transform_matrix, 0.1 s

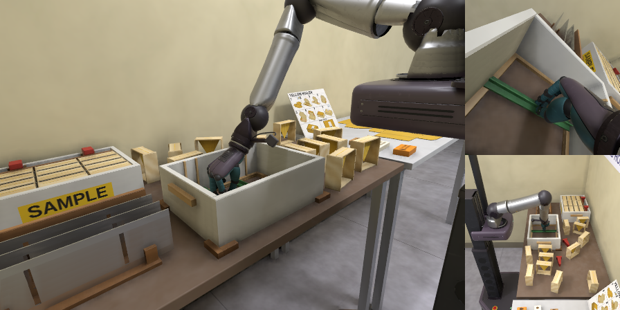R 398 296 809, 4 -2 -100, 7 100 -1, 0, tips 15 39 124, 24 51 126, 6 52 125, -10 43 56, -22 41 51. Base. Camera -129 680 1145, 75 -59 -31, -63 -78 -5
matrix: -0.996 0.073 0.043 0.398 0.073 0.997 -0.017 0.296 -0.044 -0.014 -0.999 0.809; gripper: 0.000; thumb: 0.015 0.039 0.124; index: 0.024 0.051 0.126; middle: 0.006 0.052 0.125; ring: -0.010 0.043 0.056; little: -0.022 0.041 0.051
base: 0.000 0.000 0.000

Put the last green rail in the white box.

matrix: -0.997 0.073 0.040 0.398 0.075 0.997 0.034 0.295 -0.037 0.037 -0.999 0.806; thumb: 0.020 0.061 0.115; index: 0.020 0.039 0.122; middle: 0.005 0.045 0.122; ring: -0.010 0.042 0.056; little: -0.021 0.041 0.052
